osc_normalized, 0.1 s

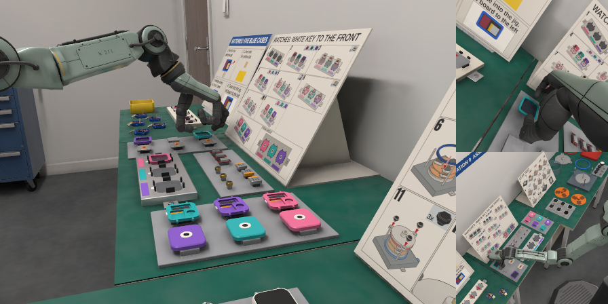R 522 483 822, -1 0 -100, 93 37 -1, 29, tips 22 23 128, 22 90 130, 8 53 89, -13 49 80. Camera 709 -461 1050, -12 95 -28, 99 12 -3

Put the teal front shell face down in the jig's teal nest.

[-0.001, -0.002, -0.018, 0.000, 0.000, 0.000, 0.51, 0.000, 0.000, 0.000, 0.000, 0.000, 0.000, 0.000, 0.000, 0.000, 0.000, 0.000, 0.000]
